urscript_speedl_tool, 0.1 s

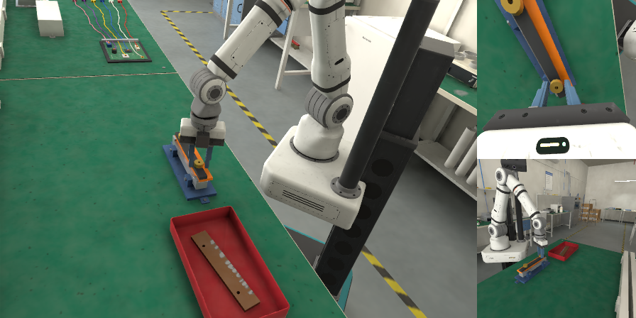R -14 607 797, 0 100 -1, 100 0 8, 31. Base. Camera 689, 9 59 81, 99 -15 0

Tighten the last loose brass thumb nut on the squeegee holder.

speedl(in_tool([-0.001, 0.000, -0.008, -0.04, -0.03, -2.14]), a=5)
rq_move(183)
set_base([0.000, 0.000, 0.00])
